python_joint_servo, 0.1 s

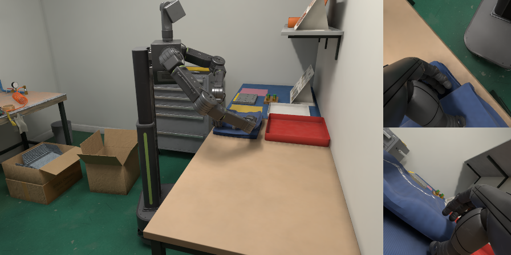R joints 39 40 -69 63 -19 46 62, 527 -135 865, 22 61 -77, 26 72 64, 42, tips 13 13 104, 18 67 106, 3 68 106, -11 68 102, -24 69 92. L joints 74 -3 -115 91 71 -70 -8, 340 -56 868, 22 61 -76, 26 72 65, 44, tips 12 -11 104, 17 -67 105, 3 -68 105, -11 -68 102, -23 -70 92. Torso joints 825. Base. Camera 139 -1720 1496, 2 93 -37, 100 -3 -2
right.servo_j([0.673, 0.703, -1.200, 1.102, -0.326, 0.809, 1.079])
right.gripper.move(0.042)
right.move_thumb(0.013, 0.013, 0.104)
right.move_index(0.018, 0.067, 0.106)
right.move_middle(0.003, 0.068, 0.106)
right.move_ring(-0.011, 0.068, 0.102)
right.move_little(-0.024, 0.069, 0.092)
left.servo_j([1.288, -0.051, -2.009, 1.590, 1.240, -1.228, -0.146])
left.gripper.move(0.044)
left.move_thumb(0.012, -0.011, 0.104)
left.move_index(0.017, -0.067, 0.105)
left.move_middle(0.003, -0.068, 0.105)
left.move_ring(-0.011, -0.068, 0.102)
left.move_little(-0.023, -0.070, 0.092)
torso.move(0.825)
base.move(0.000, 0.000, 0.000)

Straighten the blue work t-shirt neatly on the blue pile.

right.servo_j([0.673, 0.699, -1.200, 1.099, -0.327, 0.809, 1.078])
right.move_thumb(0.013, 0.015, 0.104)
right.move_index(0.018, 0.065, 0.106)
right.move_middle(0.003, 0.067, 0.106)
right.move_ring(-0.011, 0.063, 0.102)
right.move_little(-0.024, 0.064, 0.092)
left.servo_j([1.287, -0.049, -2.010, 1.592, 1.238, -1.226, -0.146])
left.gripper.move(0.041)
left.move_thumb(0.012, -0.014, 0.104)
left.move_index(0.017, -0.066, 0.105)
left.move_middle(0.003, -0.067, 0.105)
left.move_ring(-0.011, -0.066, 0.102)
left.move_little(-0.023, -0.068, 0.092)
